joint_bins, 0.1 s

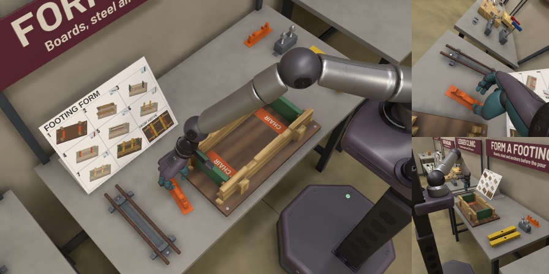R joints -48 72 2 61 36 23 -59, 451 542 932, -3 -10 -99, 21 97 -11, 30, tips 15 24 124, 24 69 125, 6 69 125, -10 40 66, -21 39 60. Torso joints 870. Base. Camera -44 867 2154, 38 -35 -85, -69 -72 -1

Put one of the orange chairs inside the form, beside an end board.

128 130 129 127 127 127 128 79 128 128 128 128 128 128 128 128 128 128 128 128 128 128 128 128 128 128 128
